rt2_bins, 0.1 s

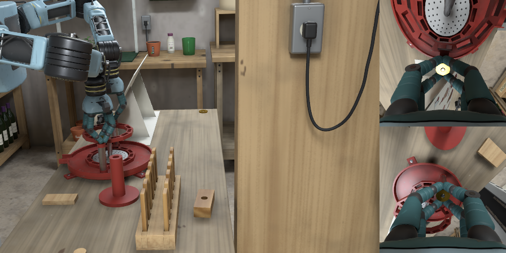R 337 -98 139, 0 0 -100, -94 -34 0, 0, tips 19 -6 131, 19 7 131, -19 7 131, -19 -7 131. L 381 113 140, 0 0 -100, -99 12 0, 0, tips 19 6 130, 19 -7 130, -19 -8 130, -19 9 130. Base. Camera 387 -1365 596, 16 93 -33, 98 -18 -3

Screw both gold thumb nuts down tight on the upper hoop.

0 128 128 128 128 128 95 255 128 129 127 128 126 127 128 126 127 128 130 127 128 128 128 128 128 92 255 128 127 127 128 130 127 128 129 127 128 127 127 128 128 128
